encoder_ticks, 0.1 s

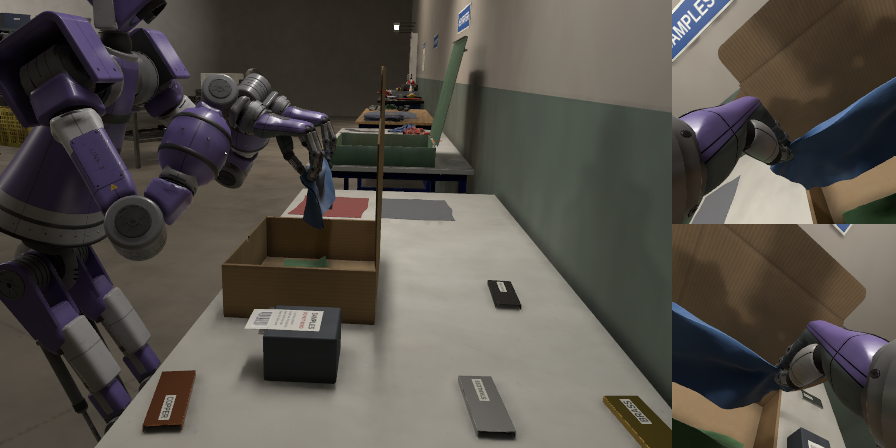R joints 52 22 -29 136 2 -100 36, 496 -114 1065, 39 0 -92, 92 0 39, 0, tips 15 37 125, 22 50 126, 3 48 126, -12 47 122. L joints 54 26 -31 136 6 -98 40, 497 116 1065, 38 0 -92, -92 0 -38, 0, tips 15 -36 125, 20 -51 126, 4 -49 126, -13 -47 122. Torso joints 466. Base. Camera 637 -1207 1251, -8 96 -25, 100 9 1
2640,2300,1717,3592,2075,914,2461,0,15,37,125,22,50,126,3,48,126,-12,47,122,2659,2345,1699,3591,2116,928,2503,0,15,-36,125,20,-51,126,4,-49,126,-13,-47,122,466,0,0,2048

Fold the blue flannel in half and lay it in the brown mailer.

2640,2300,1717,3591,2075,915,2461,1,16,55,118,20,40,122,4,43,123,-12,47,122,2659,2345,1699,3590,2116,929,2503,0,16,-55,119,20,-39,121,4,-44,124,-13,-47,122,466,-2,-10,2048
